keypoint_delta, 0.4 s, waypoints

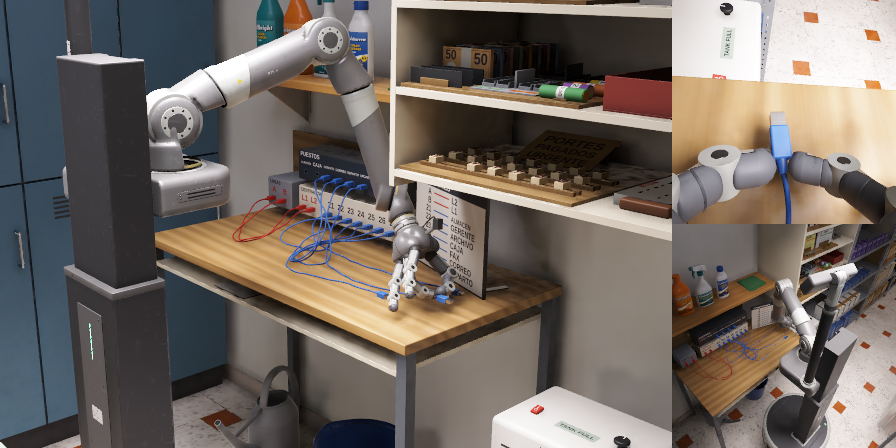R 227 710 1891, 35 70 -62, -79 -14 -59, 8, tips 0 -18 158, 30 108 169, 0 13 160, -30 110 168. Camera 1544, 0 27 96, 100 0 0

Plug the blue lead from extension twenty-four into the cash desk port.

R435470565517500518535503522t500506497i500490506m500491495r500488507
